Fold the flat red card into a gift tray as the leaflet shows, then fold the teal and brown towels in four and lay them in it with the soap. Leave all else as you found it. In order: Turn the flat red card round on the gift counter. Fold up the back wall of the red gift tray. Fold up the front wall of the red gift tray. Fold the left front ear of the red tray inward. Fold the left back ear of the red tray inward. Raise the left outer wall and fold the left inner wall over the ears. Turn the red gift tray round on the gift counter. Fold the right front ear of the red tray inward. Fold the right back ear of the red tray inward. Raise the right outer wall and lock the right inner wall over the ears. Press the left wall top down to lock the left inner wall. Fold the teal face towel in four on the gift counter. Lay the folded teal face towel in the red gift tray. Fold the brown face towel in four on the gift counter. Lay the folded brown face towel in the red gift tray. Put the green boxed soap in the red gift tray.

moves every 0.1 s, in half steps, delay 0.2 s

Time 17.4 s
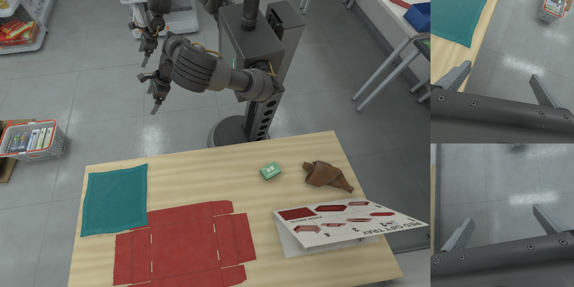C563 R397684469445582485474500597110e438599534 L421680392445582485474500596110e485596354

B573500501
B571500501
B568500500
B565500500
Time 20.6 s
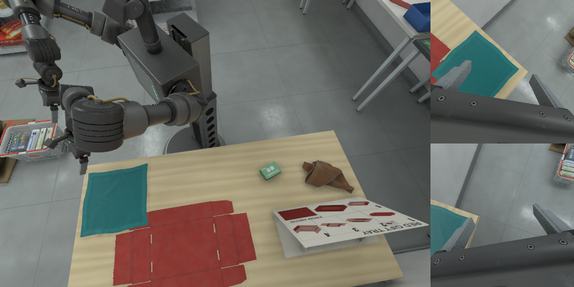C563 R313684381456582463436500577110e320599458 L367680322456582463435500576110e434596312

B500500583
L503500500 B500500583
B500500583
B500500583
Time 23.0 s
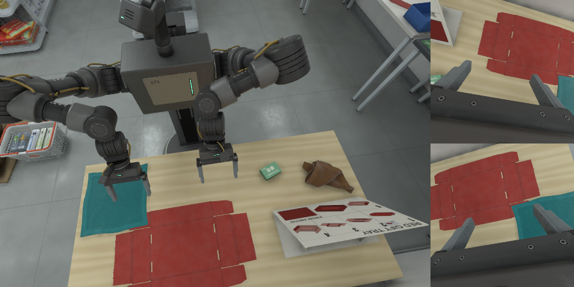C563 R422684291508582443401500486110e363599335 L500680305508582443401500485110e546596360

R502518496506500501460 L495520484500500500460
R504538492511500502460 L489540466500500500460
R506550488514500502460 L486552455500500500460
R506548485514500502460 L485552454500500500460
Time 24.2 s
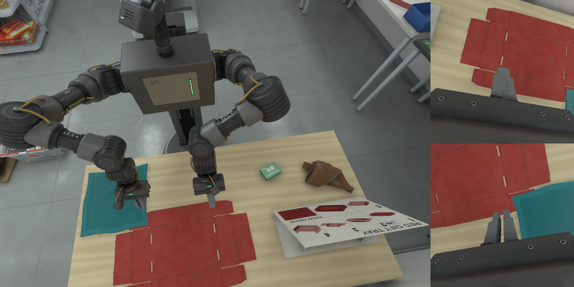C563 R424707286506593463401500486000e367613324 L493704285510582444401501485000e536615343

R504546489514500502500 L486548458
R504544489511500502500 L486548458499500498500
R506544491511500502500 L485548461
R507542492513500500500 L488546464
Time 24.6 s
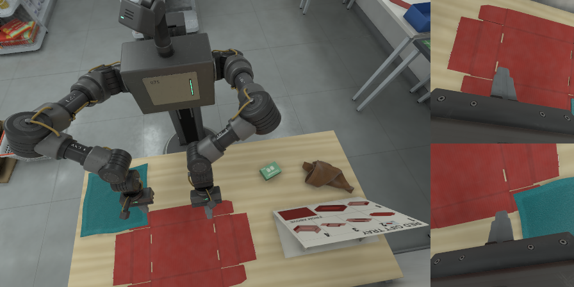C563 R425717283504596472401500486000e371620320 L490714276510582444401501485000e531624338

R505540494514500502500 L489544466500500500500
R505540494512500503500 L490544467
R504540492 L491542472
R502536493 L495538476e476528491
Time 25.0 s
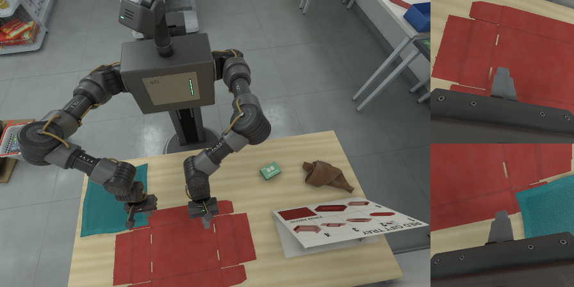C563 R427727282503598482401500486000e376629316 L487726267510582444401502485000e524636333

R501534494 L495534481e482526493
R501532494 L497530482
R500532497 L498532484
R502532496 L499532486e494534495
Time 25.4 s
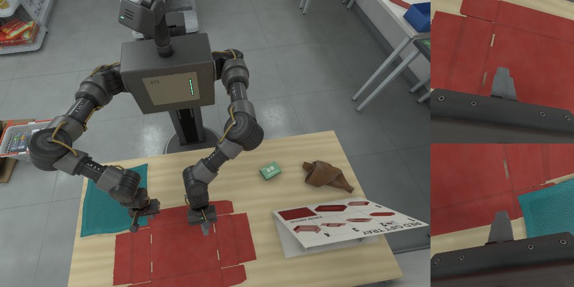C563 R427734280503598483401500486000e377633315 L486733263510582444401502485000e521641332

R502532496 L497532487e498544494
R502532496 L497532487
R500532497e509518496 L499532486
R499528496 L500528487
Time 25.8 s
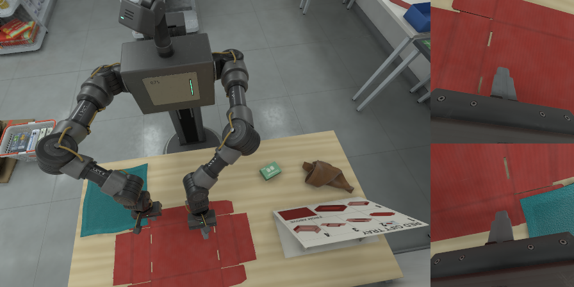C563 R427741279503598483401500486000e378638314 L485740260510582444401502485000e519649331

R500518497 L500518493
hold
hold
hold
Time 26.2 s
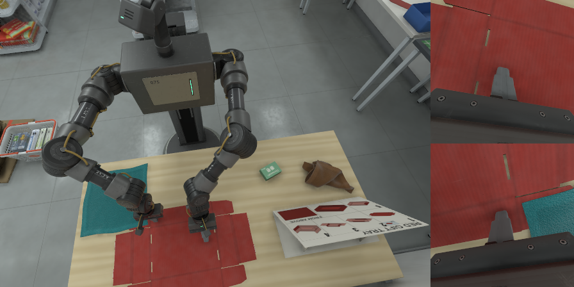C563 R427746279503598483401500486000e380642313 L485745257510582444401502485000e517654331

R500498500
hold
R500498500
hold
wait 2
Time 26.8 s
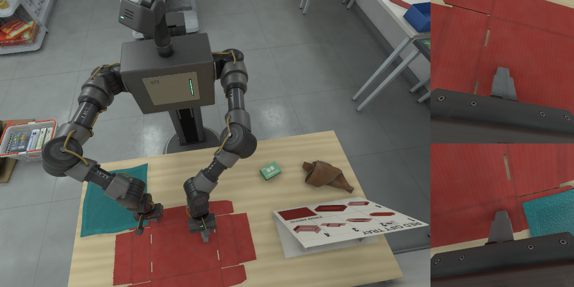C563 R427746279503598483401500486000e380642313 L485745257510582444401502485000e517654331

hold
R502502499 L500502500
R500504500 L500504500
R500506500 L500506500
R500504500 L500506500
R500504500
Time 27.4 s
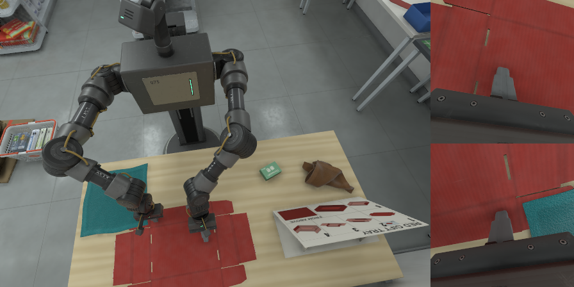C563 R428746278503598483401500486000e380642313 L485745257510582444401502485000e517655331

R500504500 L501504502
R500504500 L501504502
R500504500 L500504500
R500506500 L500506500
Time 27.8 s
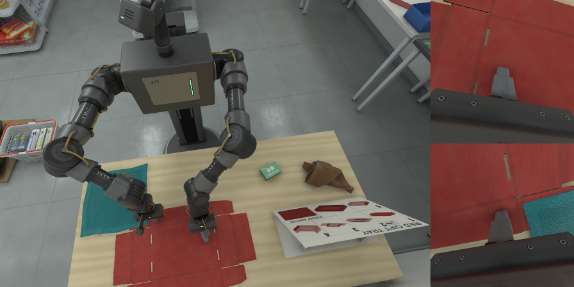C563 R427747278503598483401500486000e380643313 L485746257510582444401502485000e517656331

R500506500
R500500500 L500500500
hold
hold
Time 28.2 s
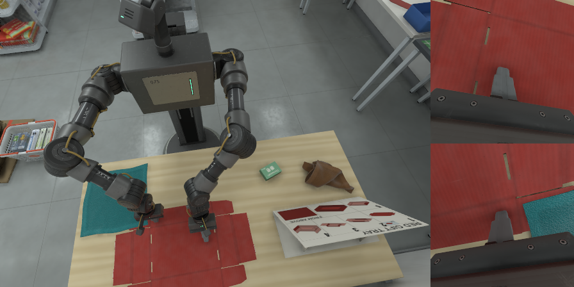C563 R427747278503598482401500486000e380644313 L485746257510582443401502485000e517656331

hold
hold
hold
hold
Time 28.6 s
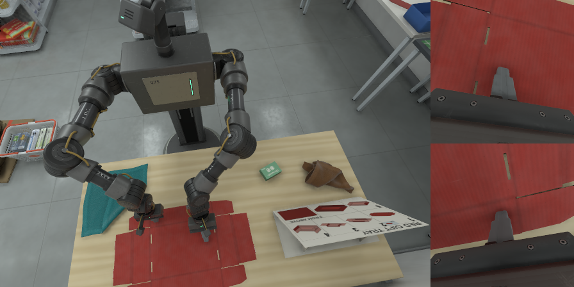C563 R427747278503598483401500486000e380643313 L485746257510582444401502485000e517656331

R503502500 L500502500
L500504500
R503504500
R500506500 L500506500
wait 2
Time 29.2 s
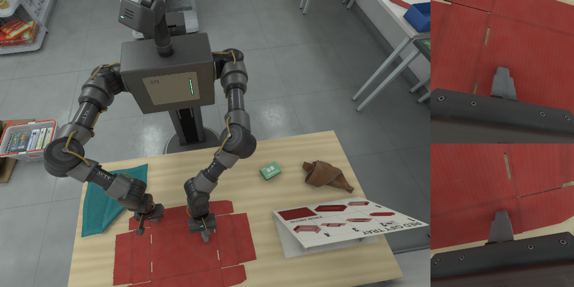C563 R428747278503598482401500486000e380644313 L485746257510582443401502485000e517656331

R500506500502498499500 L502506506
R498508501 L501508512
R497508500 L503508518503498500500
R494508499 L501508522
R494508499 L503508523
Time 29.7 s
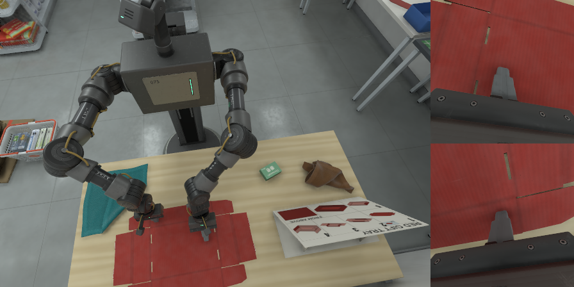C563 R428747279503598483401501485000e380644313 L485746259510581443401502485000e518656331

R493508498 L503508523
R493508498 L504508525504500499500
R493508498 L502508526
R492508496497500500500 L503508528
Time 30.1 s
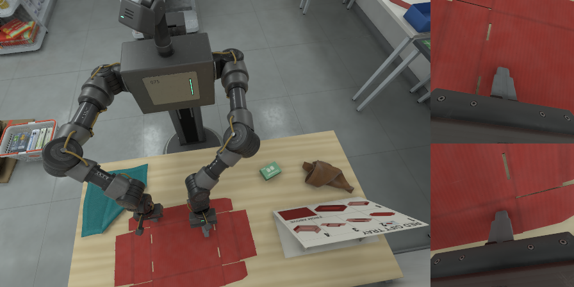C563 R427747279504598483401501485000e379644313 L486746263511582443401502484000e520655331

L502508529506500501500
R494508495 L503508530
R494508495e492512499 L503508530
R494508495e489518498 L501508532504500499500
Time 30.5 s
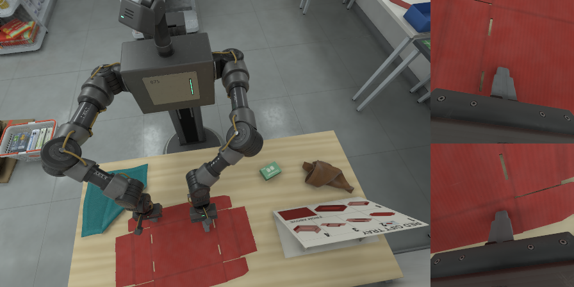C563 R426747279504598482401501485000e378644313 L486746268510582444401502484000e523653331

R495508494498502501500e492516499 L501508534
R495508494e494512499 L501508534507500500500
R497508492497500500500 L501508534
R498508491 L499508536506500501500
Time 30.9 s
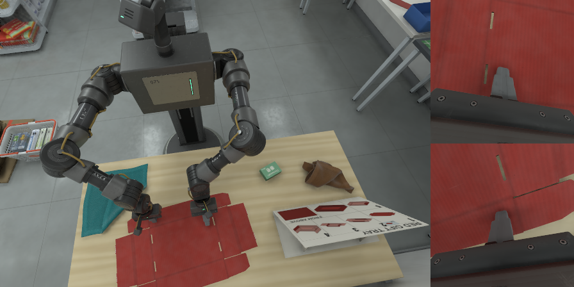C563 R426747278504598482401501485000e376646313 L486746275511582444401502484000e525652331

R500508490 L499508538506500501500
R500508490497500500500 L501508537
R501508492 L501508537506502501500
R503508490 L499508538507500500500
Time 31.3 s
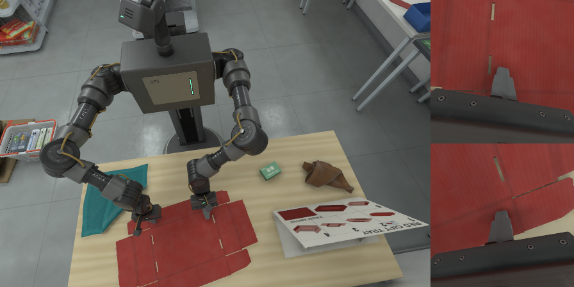C563 R426747277504598481401501485000e376646313 L486746282510584446401502484000e527651332

R506508491497502500500 L498508537507500500500e494494499
R507508490 L498508537
R508508491497500500500 L496508538506500501500
R511508492 L498510537507500502500
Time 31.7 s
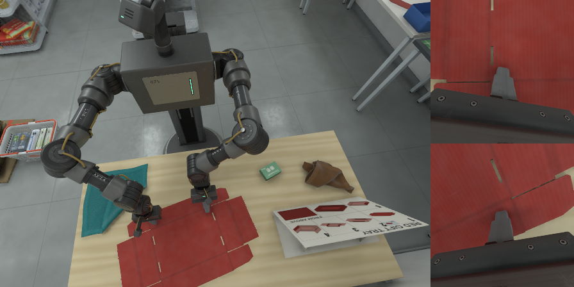C563 R426747276504598480401501486000e377646313 L486746289510584447401502485000e527650332

R511508492497500500500 L497510535
R514508492 L497510535507500500500
R514508492497500500500 L497510535507500500500
L497510525
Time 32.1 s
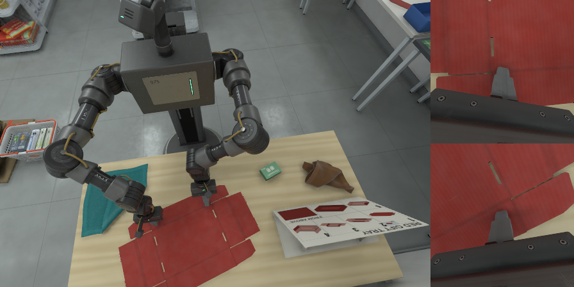C563 R428747274504598478401501485000e379647312 L485746297510585449401502484000e527649332

R505508496499500498500
hold
hold
R503498498 L500500503
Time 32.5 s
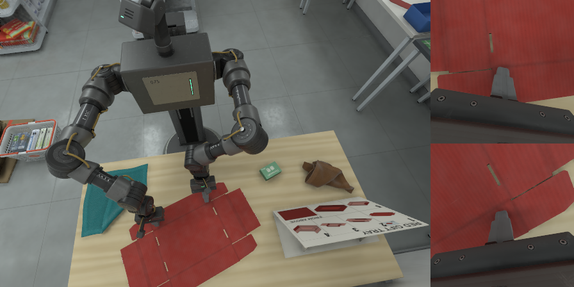C563 R429747274504597477401501485000e380647312 L485746299510586450401502484000e526649332

R503490498 L500492503
R502484499 L500484497503500500500
R500482503500502500540 L498482494501500502500
R499486506500512497500 L497486490502498506500
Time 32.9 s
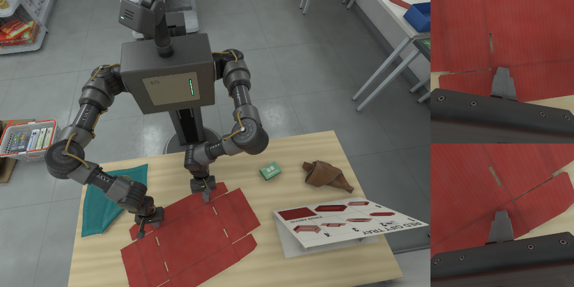C563 R430746273504597478401501485000e380646312 L485746300510587451401502485000e527648332

R500492507504524495500 L495492484503494510500
R502498509504530495500 L495496476503494510500
R502498509504530495500 L493500475503494510500
R501498512504530495500 L493500475504494512500
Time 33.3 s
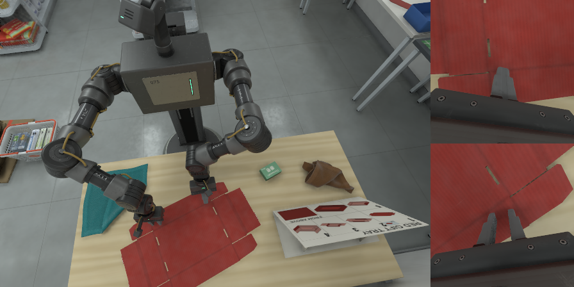C563 R430743275504598478400504497030e379645313 L484743297507588453402498482000e529647332

R503498513506530495500 L493498475504494512500
R504500512506530495500 L493498475501494512500
R503500510504530495500e500500500 L493500475501494512500
R503500510504530495500 L493500475504494512500
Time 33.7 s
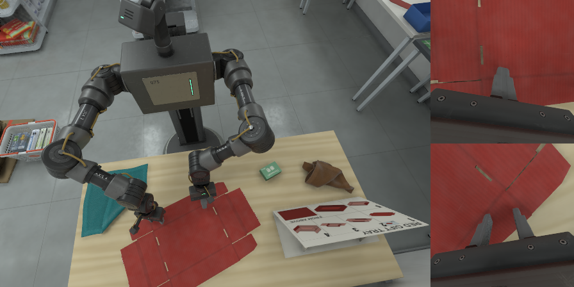C563 R430743277503598481402507520040e378646312 L483742291501589455403490478000e532648333

R501498512504530495500 L492498476504494512500
R501498512504530495500 L493498475503494510500
R501498512504530495500 L493498475501494512500e506504501
R503500510506528495500 L493498475501494512500e506504501
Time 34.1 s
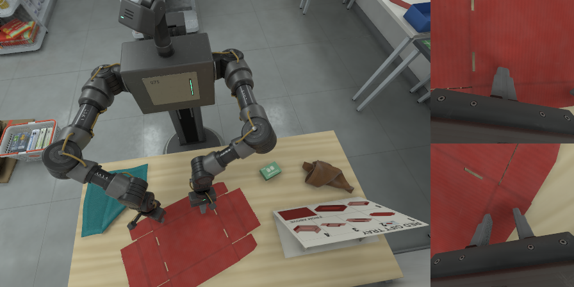C563 R431743280503598483410510541040e378647312 L481742286496590457405483473000e535650333

R503500510506528495500 L493498475504494512500e507504502
R503498510504530495500 L493500475504494512500
R501498512504530495500 L493500475503494513500
R501498512504530495500 L493498475501494512500
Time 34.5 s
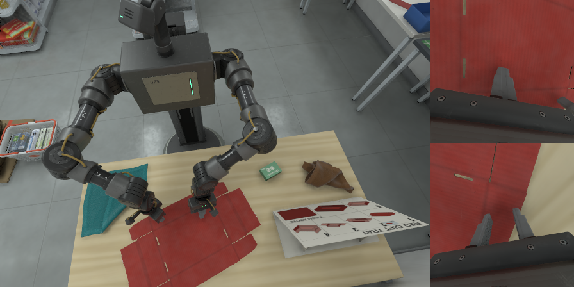C563 R431743282503599485421512560040e378648312 L479742280490591459409476468000e535651333

R503498510505530494500 L492496473503494510500
R503500510505530494500 L493498475503494510500
R501500512505530496500 L493500475504494512500
R503500510505530496500 L493500478503494513500
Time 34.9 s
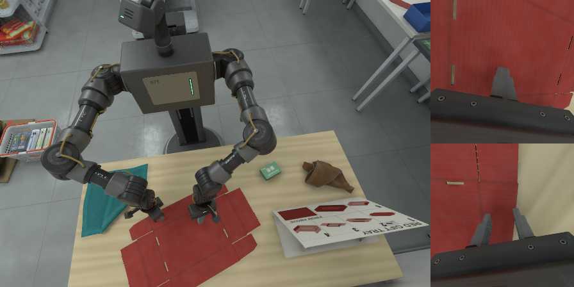C563 R432742284505599488439513579040e376650312 L478742274484591461413468463000e536654333

R504502509504528495500 L493502480501494512500
R502508506502518496500 L497508487
R501512504 L497512492
R500514503 L499516496500500500500
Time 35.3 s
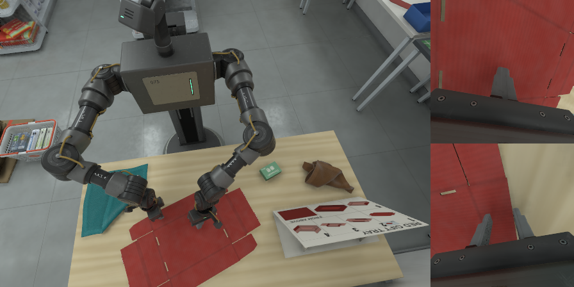C563 R432743286506599489456512589040e375652312 L476743270478590462417462459000e535656333

R501516502 L500516497
R500510500 L500510500
hold
hold
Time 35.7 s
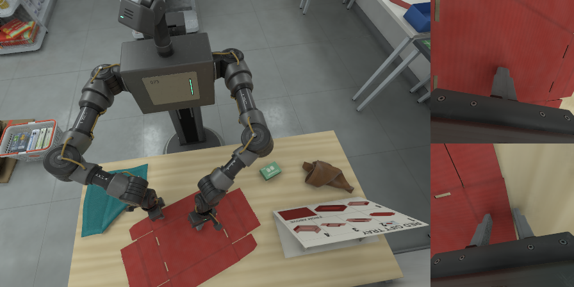C563 R432746286506599489456512589040e375654312 L476745269478590462417463459000e535658333

hold
R500500500 L500502500
R500502500 L500506500
L500506500
R500502500 L501506502
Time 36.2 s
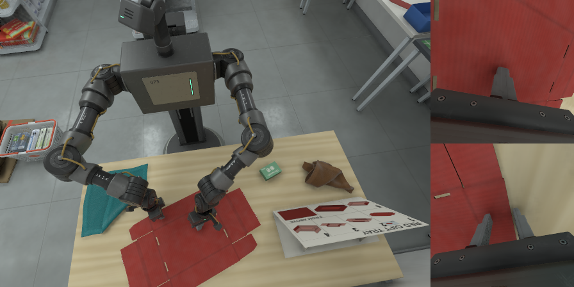C563 R432746286506599489456512589040e375654312 L476746269478590462417462459000e535659333

R500502500 L500506500
R500504500 L500508500
L500510500
L500512500
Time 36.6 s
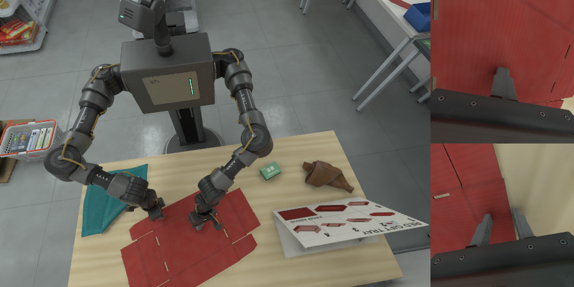C563 R432746286506599489456512589040e375655312 L476746269478590462417462459000e535659333

R502502499
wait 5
R499502498
hold
hold
hold
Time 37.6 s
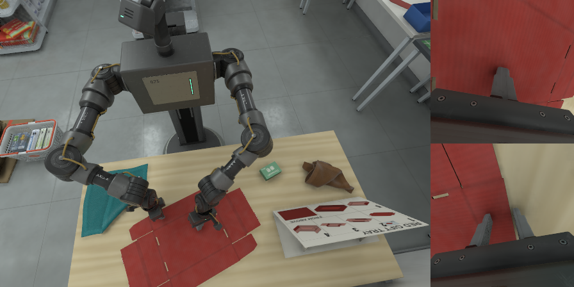C563 R432747286506599489456512589040e375655312 L476747269478590462417462459000e535660333

hold
R499502498
R499504498
hold
R502504499
hold
R502504499
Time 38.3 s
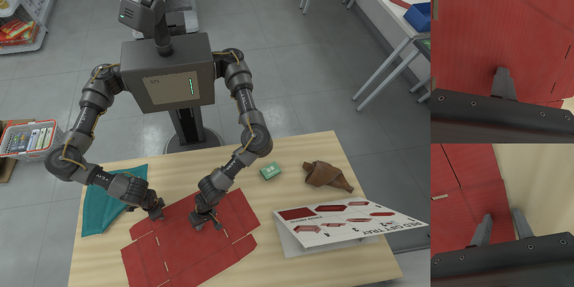C563 R432747286506599489456512589040e375655312 L476747269478590462417462459000e535660333

R500502497 L499502498500500500500
hold
hold
L500504500
R500502500
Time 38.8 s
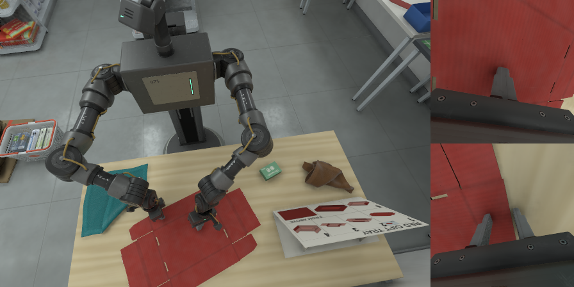C563 R432747286506599489456512589040e375656312 L476746269478590461417462459000e535660333

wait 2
R502500499 L502506499
L502508499
R502500496 L502510499
hold
R502502496 L502512499
R502502496 L502514499
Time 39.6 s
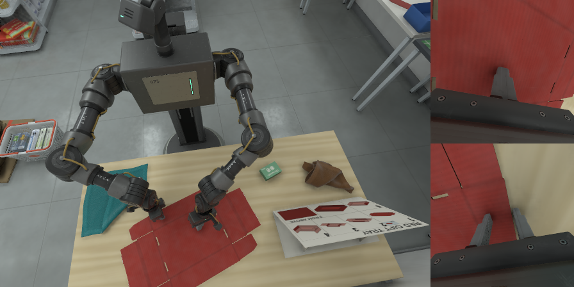C563 R432747286506599489456512589040e375656312 L476747269478590461417462459000e535660333

hold
R501500494
hold
hold
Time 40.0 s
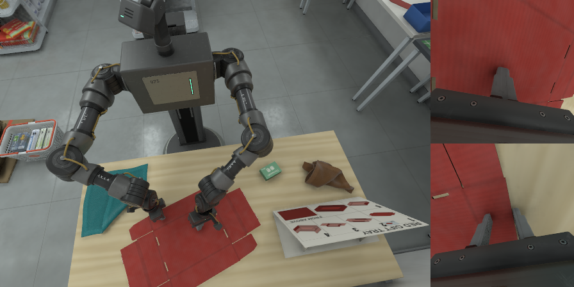C563 R433747286506599489456512589040e376656312 L476747269478589461417462459000e535660333

R502502496
hold
R502502496
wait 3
R501502494 L500514500
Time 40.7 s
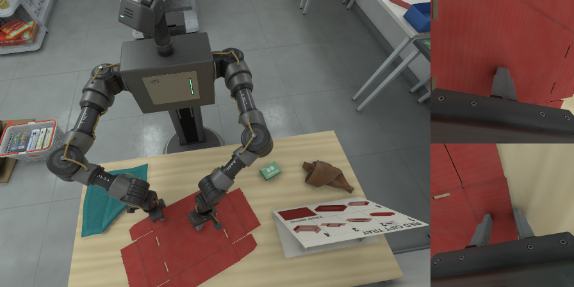C563 R433747285506599489456512589041e376656312 L476747269478589461417462459000e535660333

R502502493 L502516499
hold
R502502493
R502502493
hold
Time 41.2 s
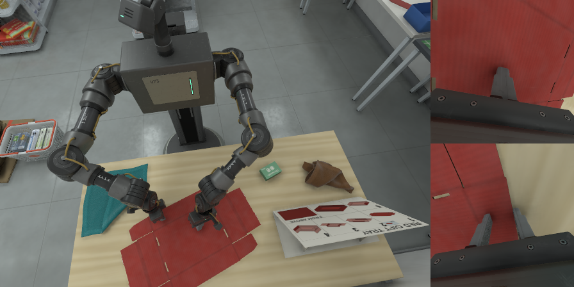C563 R433747285506599489456512589041e377656312 L476747269478589461417462459000e535660333

hold
L500516500
R502500493
R502496493
R504494495
R502496496
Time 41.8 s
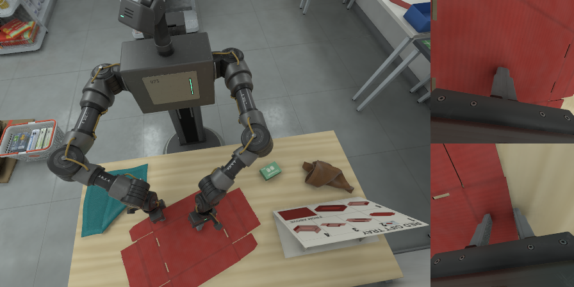C563 R433747284506599489456512589040e377655312 L476747269478589461417462459000e535660333

R500496497
R499494496
R500492497
R500492497
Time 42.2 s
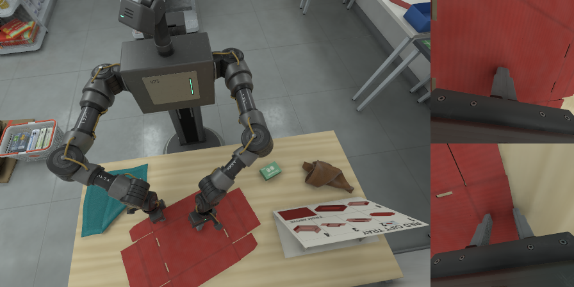C563 R433746284506599489456512589040e377655312 L476747269478589461417462459000e535660333

R500494497
R499498496
hold
hold
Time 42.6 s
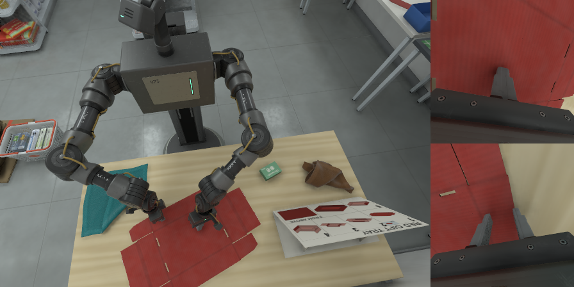C563 R433744284506599489456512589040e377654312 L476747269478589461417462459000e535660333

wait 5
R505504494503500500540 L500518500
R510504490504498502540
R513504490504498502540 L500520500
R514504489504500502540
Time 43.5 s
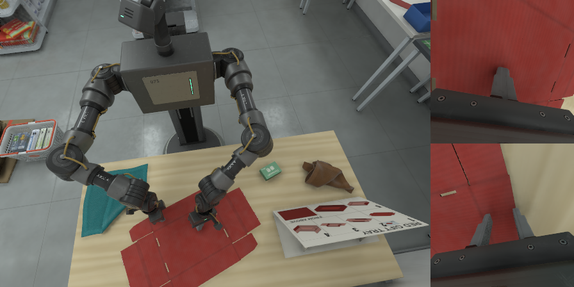C563 R434744283505599490455511589050e379654312 L476747269478589461417462459000e535660333

R512504489504500502540 L500522500
R512504489505498504532
R512504489 L500524500
R512504489504498502500
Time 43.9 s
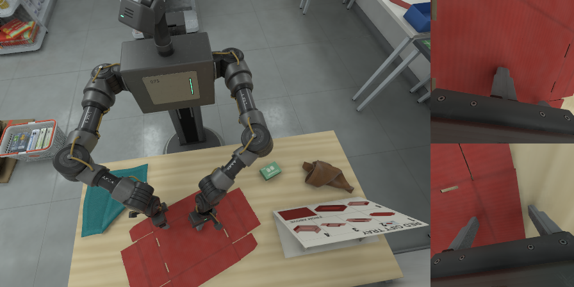C563 R437744282504600493455508589100e382654312 L476747269478589461417461459000e535660333

R512504489504500502500
R512504489504500502500
R508508491
R502512493501500502500
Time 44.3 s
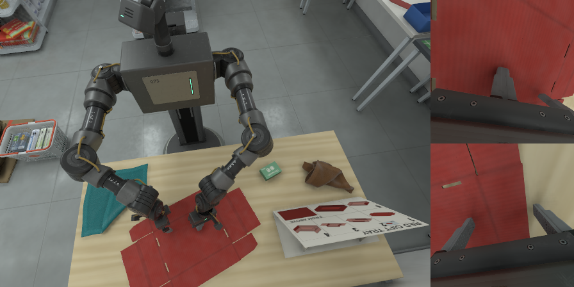C563 R439745280502600496454505589110e388654311 L476747269478589461417461459000e535660333

R500514497
R500514497
hold
R499508496
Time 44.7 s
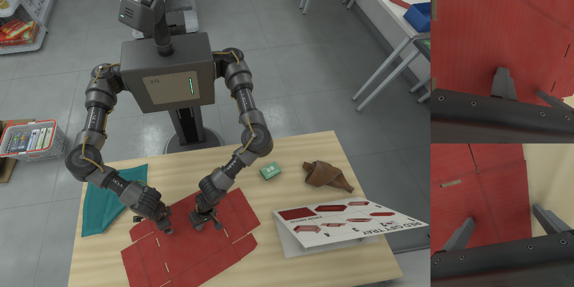C563 R440746279501600496454504589110e391655312 L476747269478589461417461459000e535660333

R500508497
R500508497
hold
hold
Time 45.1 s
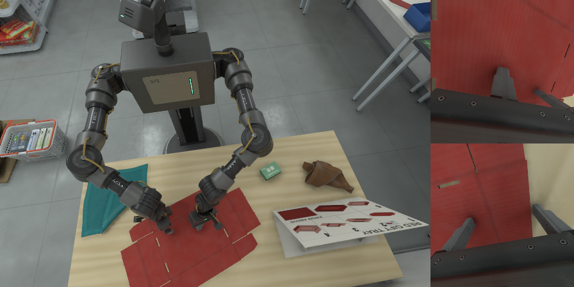C563 R440748279502600496454504589110e391656312 L476747269478589461417461459000e535660333

hold
R499504496
R499506496
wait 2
R500506493
R501504492
R503504490
R504504489
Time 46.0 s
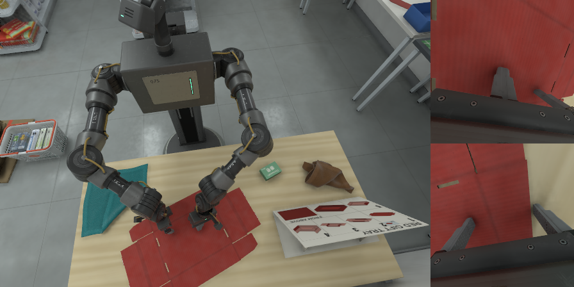C563 R440748279501600497454503589110e391657312 L476747269478589460417461459000e535660333

hold
R501504492
R503504490
hold
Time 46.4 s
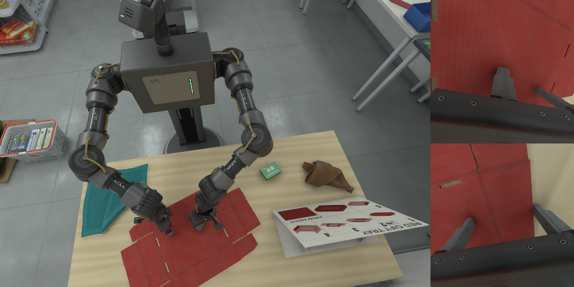C563 R440748278501600497454503589110e392657312 L476747269478589460417461459000e535660333

hold
hold
R503502490
R503500490
R504498492
